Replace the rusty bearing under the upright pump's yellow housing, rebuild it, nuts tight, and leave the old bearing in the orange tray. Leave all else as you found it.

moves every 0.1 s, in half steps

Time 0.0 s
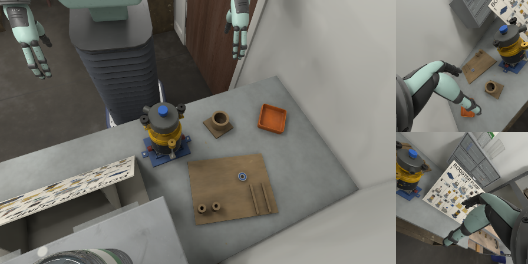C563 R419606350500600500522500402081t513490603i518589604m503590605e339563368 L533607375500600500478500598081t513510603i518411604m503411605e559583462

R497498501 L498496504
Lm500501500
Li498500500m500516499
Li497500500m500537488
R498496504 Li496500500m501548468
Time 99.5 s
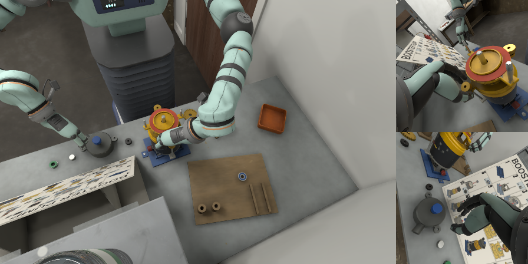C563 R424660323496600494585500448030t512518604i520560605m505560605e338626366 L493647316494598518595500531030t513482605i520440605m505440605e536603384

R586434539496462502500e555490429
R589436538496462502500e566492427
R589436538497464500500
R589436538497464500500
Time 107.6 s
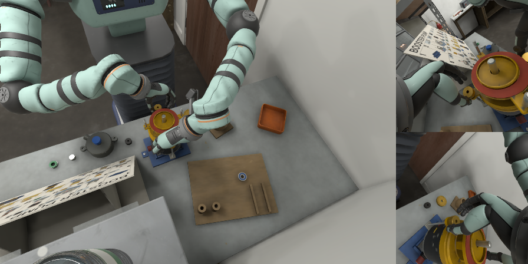C563 R485647345509598484586500551034t516513605i520559606m506559605e394629338 L490647316491598516586500551036t505490604i520441605m506441605e540602386

R471498462t493509499e472504504 L529498550t511490500
R451496495t497505499e455504506 L546496515t507492500
R456496531t499502500 L539496472t502497500
R486498532t501500500 L512498471t499500500
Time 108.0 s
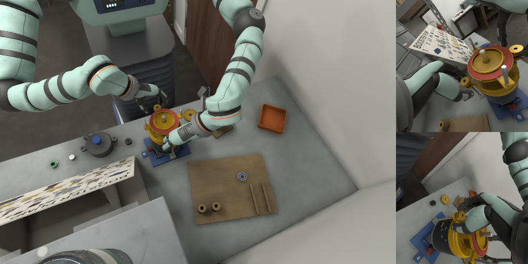C563 R477647346510598484586500551032t512520605i520562606m505567607e387630340 L498647316490598517586500551031t514480605i522434606m506438605e545603389

R518500509i499494499m500492498 L480498493i498506499m499507499
R527500498i500498500m500492498 L476498504t499501500i498506499m500501500
R514498501 L488498506
Ri500501500m500499500 Li500501500
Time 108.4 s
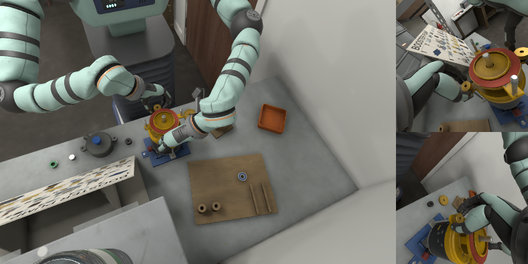C563 R481647346510598484586500551026t513519605i520559605m505558605e391630339 L494647316490598517586500551027t513481605i519442605m506441605e543603388

Rm500501500 Li501499500
R499496502
Li500499500
R500498503
R497498508 L500496500
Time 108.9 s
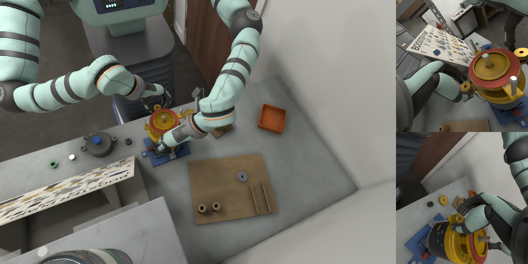C563 R481647346510598484586500551027t513519605i520560605m505559605e391630339 L494647316490598517586500551028t513481605i520441605m506441605e543603388

R500496513 L498496496
R511496519 L485496491
R519496517 L476496489
R521496499 L480496500t500496499
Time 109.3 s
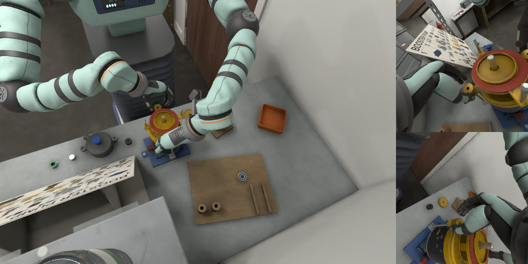C563 R483647348510598484586500551033t513513605i520560605m505559605e393630339 L492647314490598517586500551035t512488605i520441605m506441605e539602386

R511496479t500507499 L495496514t501491499
R480496470t498511499 L523498526t502487499e533498520
R457498474t498511498 L542498530t503486498
R462496501t499504499 L532496514t501494499
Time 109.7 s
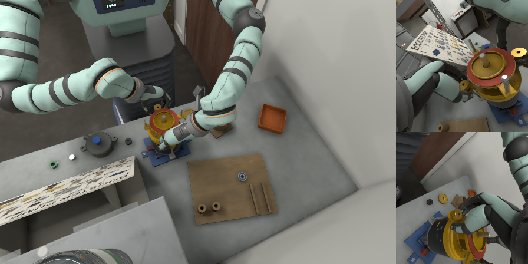C563 R480647343510598484586500551029t513520604i520564606m505559605e389629339 L496647318490598516586500551028t513479604i520440605m506438606e545602389

R480496520t500499500e488508506 L511496499t500501500
R507498518i500492500 L492496491i500505499m499506499
R524500508i500494500m500492499 L479496491i499506499m499507499
R519498502i500498500m500494499 L482498497i499504499
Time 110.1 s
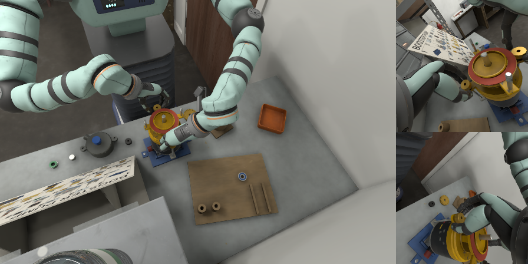C563 R480647346510598484586500551027t513520604i520559606m505560605e390630339 L495647316490598517586500551027t513480604i520441605m505441605e543602388

Rm500499500 L494498501i500501500m500501500
Ri500501500 Li500499500m500499500
hold
R499498502500510500500i500499500 L500496503500508500500t500501500m501500500
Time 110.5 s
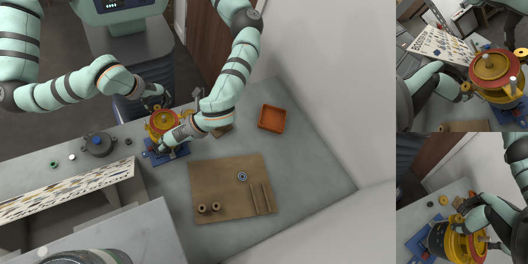C563 R481647346510598484586500551027t513519604i520559605m505559605e391630339 L494647316490598517586500551027t513481604i520441605m505441605e543602388

R499500502500540500500t500504499i500497499m500498499 L502498504500534500500t500496500i500502500m500503500
R497500500500562500500t500500501i500499500m500500501e494506505 L502500504498556499500t501491499i500504500m500505499
R499496502500566500500t500505499i500497499m500498499 L499498502498558499500t500500501i500499500m500501500
R500496503500562500500t501509498i499496499m500496499 L497494500500554500500t500501500i500500501m500498500
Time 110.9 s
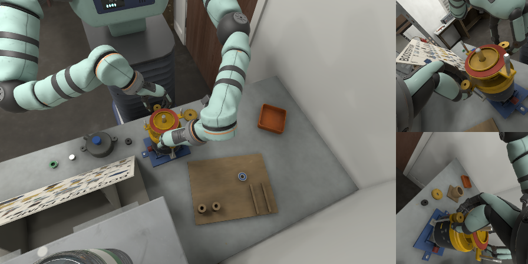C563 R481647345502598482599500514024t513521604i520557605m505558605e390630339 L495647316496598518598500519020t513476604i520443605m505445605e530601382

R500496503498542499500t499500500i500501500m500499500 L496496505500536500500t499503500i500499500
R500496503498518499500t500497501m500501501 L497498510i500501500
R502496501500504500500i500502501
L502498507500502500500
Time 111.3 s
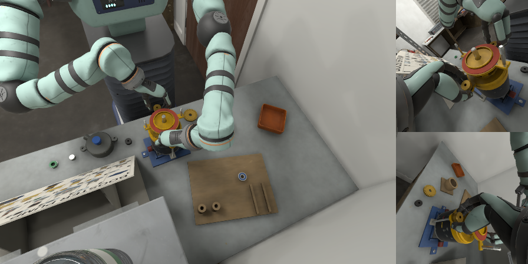C563 R481647345499598481600500495024t513521605i520558605m505558605e391630339 L494647316499598519600500503025t512479604i520442605m505442605e519599378

hold
L498496506
R499498504
hold
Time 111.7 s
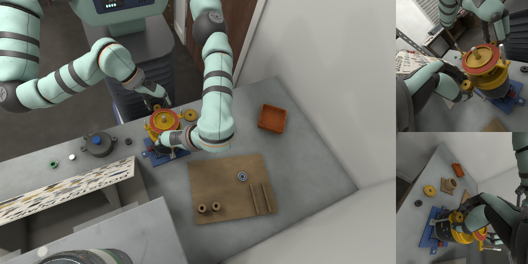C563 R481647345499598481600500495025t513521605i520558606m505558605e391630339 L494647316499598519600501502025t512479604i520442605m505442605e516599377

Rt500505500i500495500m500496500 Lt500497500i500504500m500504500
Rt500506500i500493500m500495500 Lt500496500i500505500m500505500
Rt500506500m500495500 Lt500496500
Rt500502499i500497499m500499499 Lt500499500i500499500m500505500
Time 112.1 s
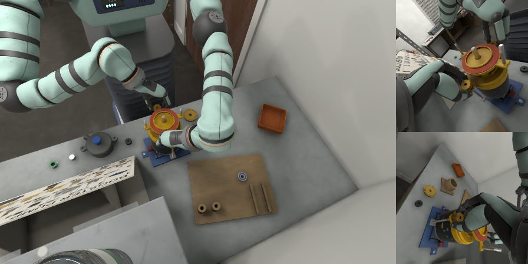C563 R481647345499598481600500495019t513523605i520555606m505555606e391630339 L494647316499598519600501502019t512477604i520445606m505446605e516599377

Rt501509497i499495498m500496498 Li500502500m500503500
Rt501516495i499492497m500493497 Lt501493499i499505499m500503499
Rt502519494i498490497m500492497 Lt501487497i499509498m500504498
hold
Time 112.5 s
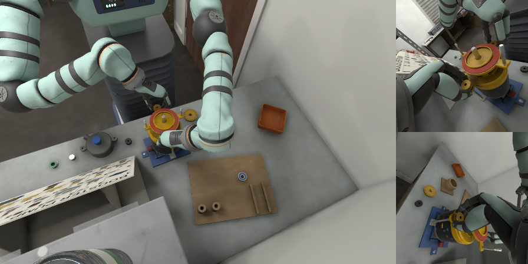C563 R481647345499598481600500495017t513525604i520554606m506554605e391630339 L494647316499598519600501502017t512476604i520445606m505448605e516599377

Ri498490497m499492497 Lt501487497i499509498m500505498
Lt502488497m500506498
L500496507
hold
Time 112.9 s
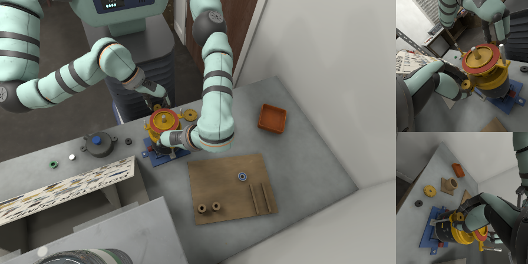C563 R481647345499598481600500495016t513525604i520554606m505554605e391630339 L494647316499598519600501502016t512475604i521446606m506448605e516598377

R499496502500492500500 L500496507500494500500e525516507
R499496502500474500500e493506502 L502496507498474499500e574538522
R499496502500456500500 L502496507498458499500t503486496
R499496502500450500500 L502496507499452502500t504484495i498509497
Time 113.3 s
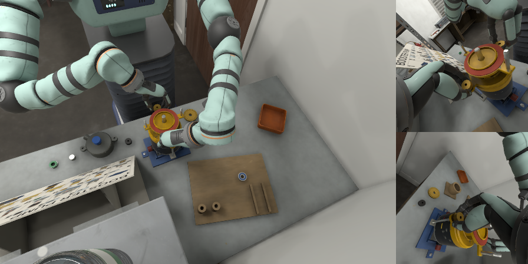C563 R481647345503598482599500514016t513525604i520554606m505554605e390630340 L494647316497598518598499519016t511476605i521446606m506448605e529604382

R499496502500440500500e500496497 L502496507500444503500t504482494i498511496m499507497
R497494500499422502500 L502494507502426501500
R497494500500406500500e527486491 L502494507500410500500
R497494500500400500500 L502494507499406502500
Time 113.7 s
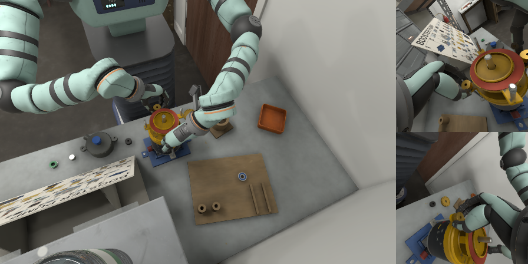C563 R481647345512598486575500566016t513525604i520554606m505554605e392628338 L495647316488598514573499568015t511475604i521446606m505448605e546608392

R497494500500414500500 L500492507499420502500
R499494502501454498500 L496492505500458503500
L496492502500488503500
L496492502
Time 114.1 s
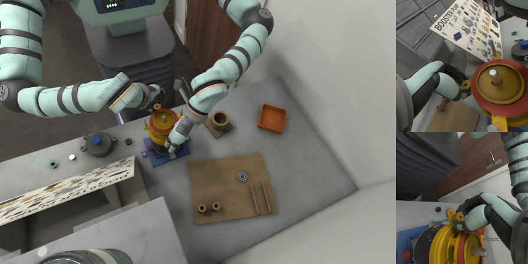C563 R481647345517598493544499590016t513525604i520554606m505554605e397625336 L495647316483598509544500590015t511475604i521446606m505448605e552606396

hold
R498496503
hold
Lt505483494
hold
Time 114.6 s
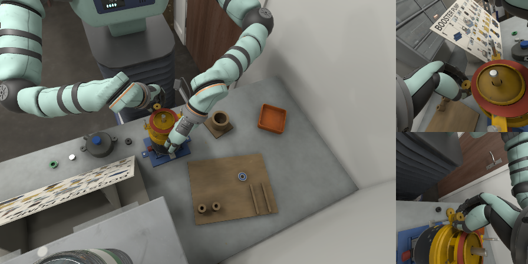C563 R481646345517598492544499590016t513525604i520554606m505554605e397624336 L495647316483598509544500590015t511475604i521446606m505449605e552606396

R497496500
L498492503
R496496502
hold
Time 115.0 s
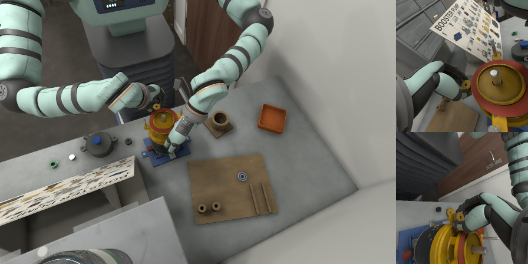C563 R481646345517598492544499590016t513525604i520554606m505554605e397624336 L495647316483598509544500590015t512475604i521446606m505449605e553606396

hold
R499488504 L498496503t504485495i498510497m500505497
R499478504497504500500t501515495m500493497 L498500503t502494499i499504499m500502499
R499480504499532502500 Lt500501500i500499500m500499500
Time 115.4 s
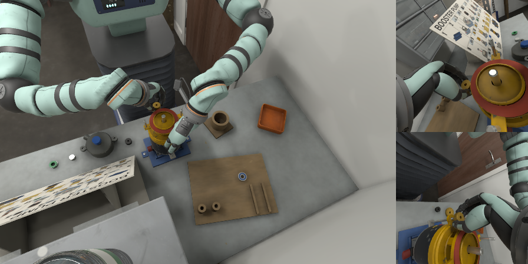C563 R481644345516598490549500587016t513525604i520554606m505554605e397623336 L495647316483598508544500590017t512476604i520445606m505448605e552606396

R499488504500560500500t501514496m500494498e472514506 L498498503500506500500t500501500i500499500m500499500
R499492504500572500500e468518508 L496498502498540499500t500502500i500498500m500499500
R499494504501570498500e474510505 L496498502500576497500t500502500i500498500m500498500
R500496503500544497500 L497498500500592500500t500503500i500497500m500497500
